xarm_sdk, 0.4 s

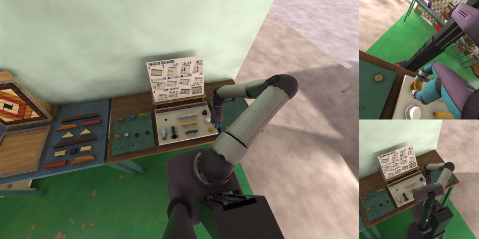R 365 -201 965, 0 0 -100, -97 22 0, 25, tips 15 26 124, 23 65 125, 6 65 126, -10 43 56, -22 42 51. Base. Head -12 60. Camera 8 139 1753, 49 -10 -87, -20 -98 0
arm.set_servo_cartesian([364.6, -201.1, 964.5, -179.8, 0.0, -102.9])
arm.set_gripper_position(217)
arm.move_thumb(14.6, 25.5, 124.1)
arm.move_index(23.3, 64.9, 124.9)
arm.move_middle(5.8, 65.3, 125.5)
arm.move_ring(-9.9, 43.3, 55.8)
arm.move_little(-21.9, 41.9, 51.2)
base.move(0.0, 0.0, 0.0)
head.move(-11.5, 60.1)

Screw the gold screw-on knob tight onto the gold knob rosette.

arm.set_servo_cartesian([354.7, -173.4, 947.3, -179.9, 0.1, -102.1])
arm.set_gripper_position(85)
arm.move_thumb(15.0, 41.6, 120.1)
arm.move_index(22.3, 57.7, 122.9)
arm.move_middle(5.6, 57.0, 122.1)
arm.move_ring(-10.0, 43.6, 55.5)
arm.move_little(-21.5, 41.9, 51.2)
